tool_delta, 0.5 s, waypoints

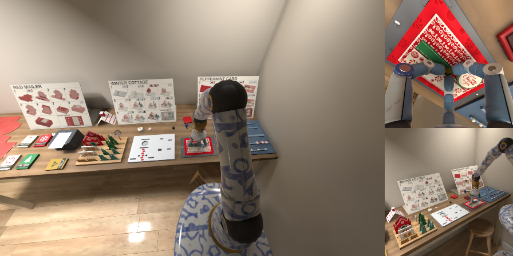R 37 710 475, -1 100 1, 93 0 38, 15, tips 0 -16 133, 14 8 133, -13 8 133. Base. Head -5 49. Camera 726, 0 76 65, 100 0 0

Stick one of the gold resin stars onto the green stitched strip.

R500499495500500500490t500505500i495497499m505497499
